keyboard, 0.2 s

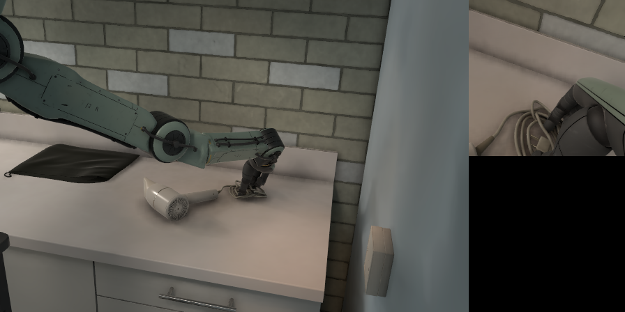R 60 649 1352, -31 95 10, 29 -1 96, 19, tips 20 30 148, 20 84 150, 8 52 90, -13 48 80. Camera 671, 2 37 93, 100 -4 0

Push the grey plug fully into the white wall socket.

> w1 e1 j1 x4 thumb 0 3 0 index 0 -4 0
